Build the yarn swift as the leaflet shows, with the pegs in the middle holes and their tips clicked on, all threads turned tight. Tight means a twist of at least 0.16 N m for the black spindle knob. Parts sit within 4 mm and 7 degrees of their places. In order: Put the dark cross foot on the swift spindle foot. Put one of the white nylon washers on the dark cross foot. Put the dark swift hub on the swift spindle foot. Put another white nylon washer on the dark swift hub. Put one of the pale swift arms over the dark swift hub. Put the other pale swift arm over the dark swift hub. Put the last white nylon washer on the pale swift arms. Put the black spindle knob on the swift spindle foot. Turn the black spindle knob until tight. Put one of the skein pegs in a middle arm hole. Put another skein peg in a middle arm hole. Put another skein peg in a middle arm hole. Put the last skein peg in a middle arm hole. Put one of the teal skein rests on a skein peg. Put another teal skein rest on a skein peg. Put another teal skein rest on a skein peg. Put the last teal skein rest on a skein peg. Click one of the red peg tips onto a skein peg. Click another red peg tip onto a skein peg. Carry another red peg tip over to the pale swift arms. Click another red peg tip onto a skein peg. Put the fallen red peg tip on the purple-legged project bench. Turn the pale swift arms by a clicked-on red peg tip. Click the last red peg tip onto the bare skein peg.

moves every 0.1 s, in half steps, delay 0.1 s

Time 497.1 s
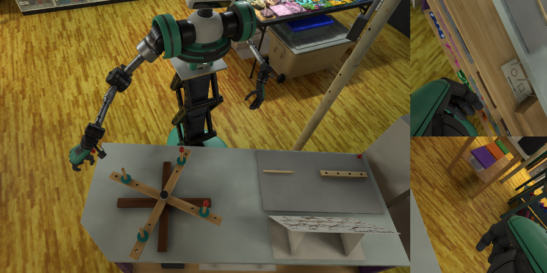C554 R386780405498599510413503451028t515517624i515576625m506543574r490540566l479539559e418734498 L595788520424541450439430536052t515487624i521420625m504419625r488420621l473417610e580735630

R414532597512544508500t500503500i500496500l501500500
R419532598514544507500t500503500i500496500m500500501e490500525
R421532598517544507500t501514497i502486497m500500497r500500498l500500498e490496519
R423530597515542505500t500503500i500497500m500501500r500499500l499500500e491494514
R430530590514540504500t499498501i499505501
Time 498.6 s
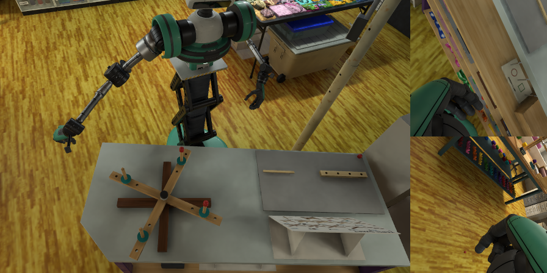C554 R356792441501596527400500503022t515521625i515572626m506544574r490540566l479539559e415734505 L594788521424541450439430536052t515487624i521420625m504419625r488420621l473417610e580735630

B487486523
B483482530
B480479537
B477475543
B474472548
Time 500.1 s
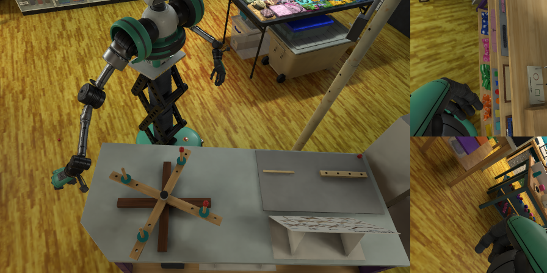C554 R373792381488596525411500455022t515521625i515572626m506544574r490540566l479539559e394734467 L543788566458541419429430501052t515487624i521420625m504419625r488420621l473417610e481735655

B476474545
B479478539
B482481532
B486486526
B490490518
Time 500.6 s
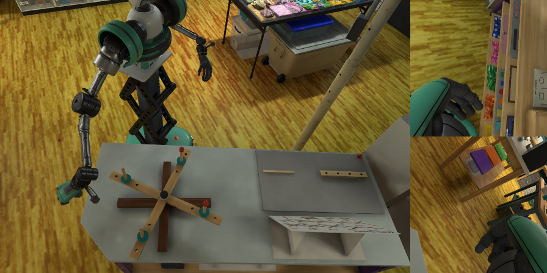C554 R383792366485596523418500442022t515521625i515572626m506544574r490540566l479539559e392734453 L524788573470541414429430491052t515487624i521420625m504419625r488420621l473417610e449735652

B494494511
hold
hold
hold
hold
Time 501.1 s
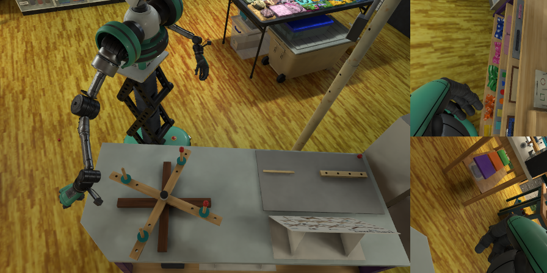C554 R386792363484596522420500440022t515521625i515572626m506544574r490540566l479539559e391734450 L521788575472541413430430489052t515487624i521420625m504419625r488420621l473417610e441735651

hold
hold
R489478518500488494500
R478454535504474489500
R463428554504462483500
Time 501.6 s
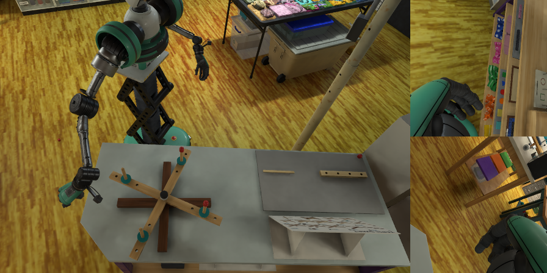C554 R384788366485597522425504434022t515521625i515572626m506544574r490540566l479539559e385734455 L521788574472541413430430489052t515487624i521420625m504419625r488420621l473417610e441735651

R456412565504456480500
R450404570506452479500
R450404570508452479500
R452406569510452481500
R453406568513450481500
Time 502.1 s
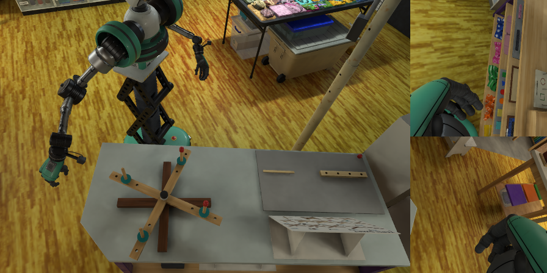C554 R371765383493597522459517410022t515521625i515572626m506544574r490540566l479539559e369733476 L521788575472541413430430489052t515487624i521420625m504419625r488420621l473417610e441735651

R455406567514450482500
R455408567514450482500
R456412565514452482500
R458418561515456484500e474460507
R469434546514466488500
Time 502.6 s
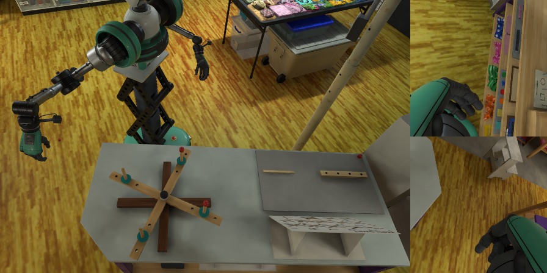C554 R361744399495596529499529404022t515521625i515572626m506544574r490540566l479539559e363729482 L521788575472541413430430489052t515487624i521420625m504419625r488420621l473417610e441735651

R478456530511476491500
R491480514506488495500
R497494505
hold
R500500500500500500500
R504500499499498498500
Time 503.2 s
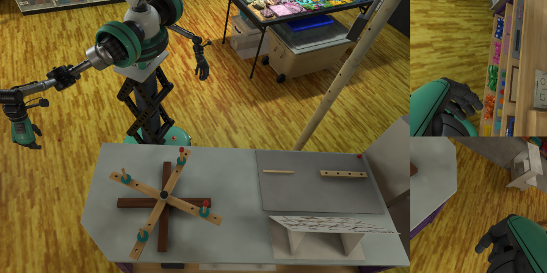C554 R357736405495594534514534407022t515521625i515572626m506544574r490540566l479539559e360723482 L521788575472541413430430489052t515487624i521420625m504419625r488420621l473417610e441735651

R522502491495486497500
R543506486489472496500
R567510479483458493500
R581510474479448489500
R587512472478444487500
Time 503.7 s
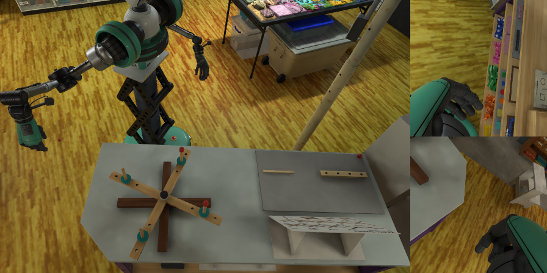C554 R364737402492596526531527409022t515521625i515572626m506544574r490540566l479539559e361726482 L521788575472541413430430489052t515487624i521420625m504419625r488420621l473417610e441735651

R587512472477444486500
R583512473478446484500
R578510474481450485500
R559508480487460488500
R539504487491474492500
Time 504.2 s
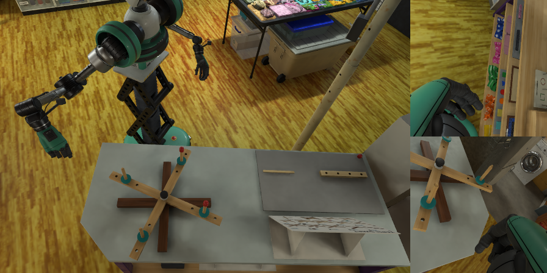C554 R388740394497600503575504434022t515521625i515572626m506544574r490540566l479539559e368733477 L521788575472541413430430489052t515487624i521420625m504419625r488420621l473417610e441735651

R519502494495488494500
hold
R500500500500500500500
hold
hold
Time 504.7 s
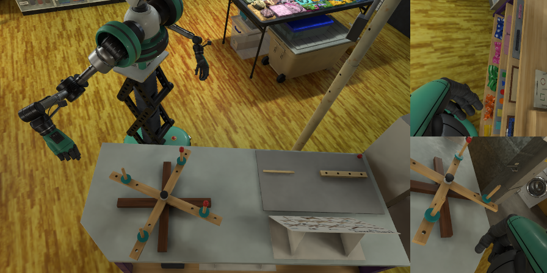C554 R391741392500600500581500441022t515521625i515572626m506544574r490540566l479539559e368733476 L521788575472541413430430489052t515487624i521420625m504419625r488420621l473417610e441735651

Rt500497501i500505501m500499504
Rt500487501i501513501m499504522
Rt500476500i503525500m498528543
Rt501472498i507527498m498552545
Rt501478497i505520497m499557528
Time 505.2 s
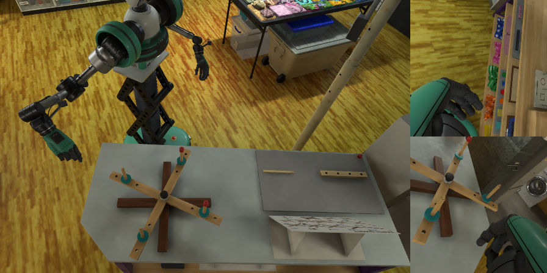C554 R391741392500600500581500441066t515500625i518595626m504566617r490540566l479539559e368733476 L521788575472541413430430489052t515487624i521420625m504419625r488420621l473417610e441735651

Ri505510498m502533509
Rt500495499i503504499m502518500
hold
hold
hold
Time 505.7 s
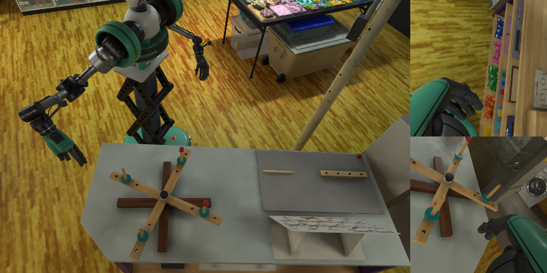C554 R391741392500600500581500441096t515488623i524606624m506606625r490540566l479539559e368733476 L521788575472541413430430489052t515487624i521420625m504419625r488420621l473417610e441735651

R531504496500498500500t500503501i500493501m500497500
R566510490t500508501i500488501m500492500
R599516485500498500500t500511501i500485501m500488500
R619518484500498500500t500512501i500487500m501488500
R630520484t500512500i500488500m501488500e517504471
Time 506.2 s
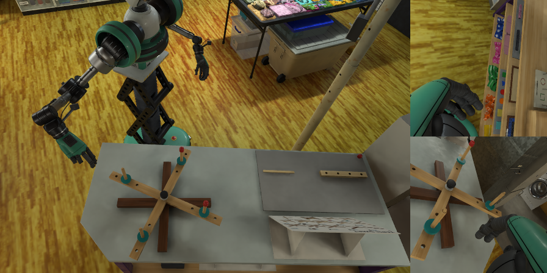C554 R409744390500600500581500442079t515498624i524590625m506595625r490540566l479539559e372735473 L521788575472541413430430489052t515487624i521420625m504419625r488420621l473417610e441735651

R630520487499498498500t500512500i500488500m500488500e518500469
R628522491499498498500t500512500i500488500m500488500
R628520494499498498500t500512500i500489500m500488500
R629522498500498500500t500511500i500495500m500489500
R632520501499496498500t500509500i500497500m500495500
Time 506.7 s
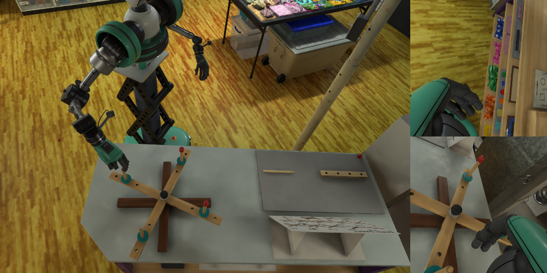C554 R439748389500600500582500443047t515514625i524574625m506578625r490540566l479539559e376735465 L521788575472541413430430489052t515487624i521420625m504419625r488420621l473417610e441735651

R632520504t500503500m500496500
R630520508499498498500t500499500m500499500
R628520512t500504499i500496499m500495499r500500499e536474444
R628520518499498498500t500502500i500499500m500499500r500501500
R626522525t500507499i500497500m500497499r500500499
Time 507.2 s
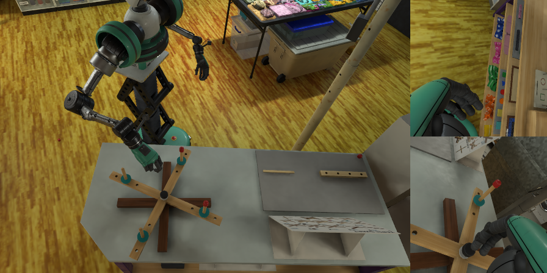C554 R472754391499600500584501445036t515521624i524571625m506572625r490540566l479539559e385731452 L521788575472541413430430489052t515487624i521420625m504419625r488420621l473417610e441735651

R626522531500498497500t500499500i500502500m500501500r500500501
R624520535500498497500t500499500
R624518541499498498500i500502500
R620518549499498498500
R617518557
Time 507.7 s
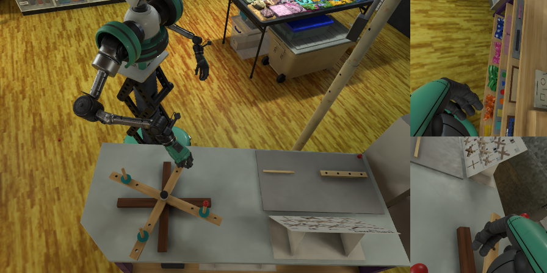C554 R506760402499600500585500447035t515522624i524572625m506572625r490540567l479539559e405724438 L521788575472541413430430489052t515487624i521420625m504419625r488420621l473417610e441735651

R613518565500498497500
R613518571500496500500
R612516572500496500500r500500499
R610516574
R609520572499498498500
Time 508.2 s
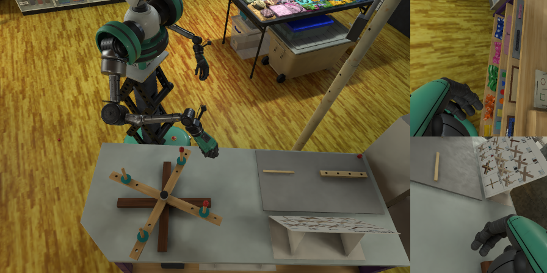C554 R532764418499600500586501449036t515522624i524572625m506572625r490540566l479539559e426733441 L521788575472541413430430489052t515487624i521420625m504419625r488420621l473417610e441735651

R606526572
R599544567499498498500
R587564559
R564588542
R541600528
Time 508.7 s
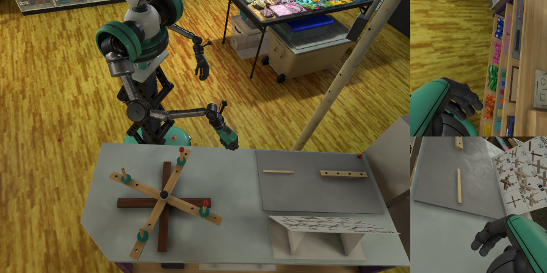C554 R558777437499600500587501451036t515522624i524572625m506572625r490540566l479539559e452739454 L521788575472541413430430489052t515487624i521420625m504419625r488420621l473417610e441735651

R516588512
R503562503500498497500
R497532497
hold
hold
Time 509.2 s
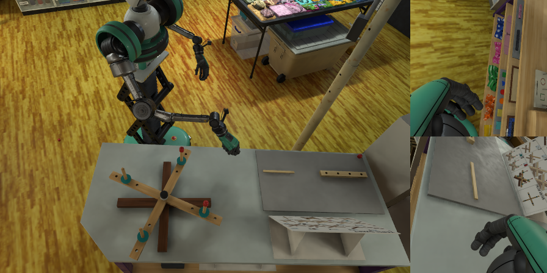C554 R560791438500600500587500451036t515522624i524572625m506572625r490540566l479539559e454742458 L521788575472541413430430489052t515487624i521420625m504419625r488420621l473417610e441735651

hold
hold
B502501500
B504502500
B508504500
R503502500 B511506500
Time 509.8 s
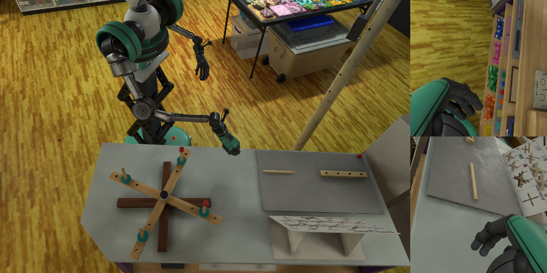C554 R561791438500600500587500451036t515522624i524572625m506572625r490540566l479539559e454742458 L522788575472541413430430489052t515487624i521420625m504419625r488420621l473417610e442735651

B514508500
B517510500
B520511500
B524513500
B526514500
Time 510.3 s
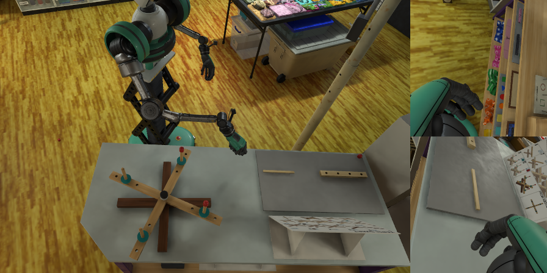C554 R571791439500600500587500451036t515522624i524572625m506572625r490540566l479539559e463742459 L532788575472541413430430489052t515487624i521420625m504419625r488420621l473417610e451735651

B529516500
B531517500
B535519500
B537520500
B539521500
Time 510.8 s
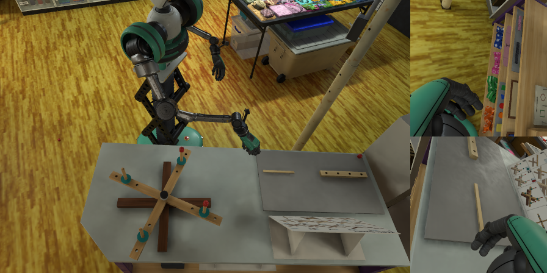C554 R591791440500600500587500451036t515522624i524572625m506572625r490540566l479539559e485742460 L552788576472541413430430489052t515487624i521420625m504419625r488420621l473417610e473735652

B541523501
B543524501
B545525500
B546525500
B548526500
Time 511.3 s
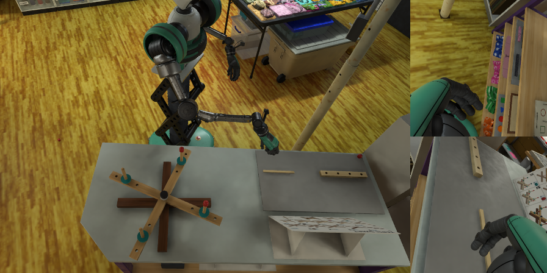C554 R616791442500600500587500451036t515522624i524572625m506572625r490540566l479539559e510742461 L578788578472541413430430489052t515487624i521420625m504419625r488420621l473417610e498735654

B549527500
B550527500
B551528500
B552528500
B552529500
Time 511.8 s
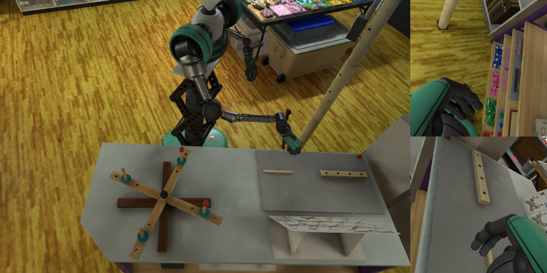C554 R643791443500600500587500451036t515522624i524572625m506572625r490540566l479539559e533742462 L604788579472541413430430489052t515487624i521420625m504419625r488420621l473417610e521735655

B552529500
B552529500
B552528500
B552528501
B551528501
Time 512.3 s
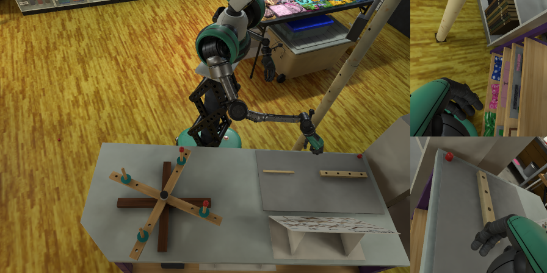C554 R673791445500600500587500451036t515522624i524572625m506572625r490540566l479539559e564742464 L634788581472541413430430489052t515487624i521420625m504419625r488420621l473417610e551735657

B550528500
B549527500
B548526500
B547525500
B545525500
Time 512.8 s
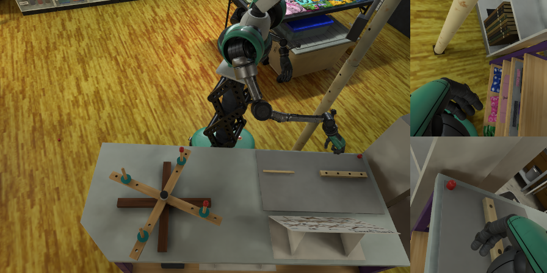C554 R702791446500600500587500452036t515522624i524572625m506572625r490540566l479539559e593742466 L663788583472541413430430489052t515487624i521420625m504419625r488420621l473417610e580735658

B544524500
B542523500
B540522500
B537521500
B534519500
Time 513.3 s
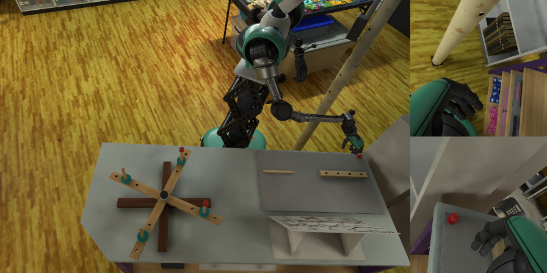C554 R729791448500600500587500452036t515522624i524572625m506572625r490540566l479539559e622742467 L690788584472541413430430489052t515487624i521420625m504419625r488420621l473417610e610735660

B532517500
B530516501
B527515501
B524513500
B521511500
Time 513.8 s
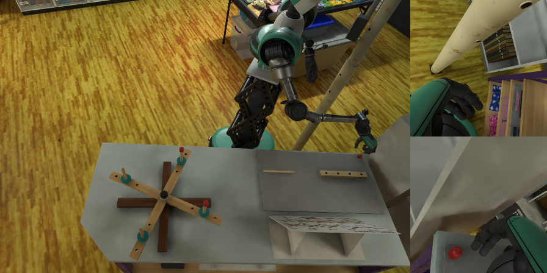C554 R745791449500600500588500452036t515522624i524572625m506572625r490540566l479539559e637742468 L705788585472541413430430489052t515487624i521420625m504419625r488420621l473417610e624735661

B518510500
B515508500
B512506500
B508505500
B505503500
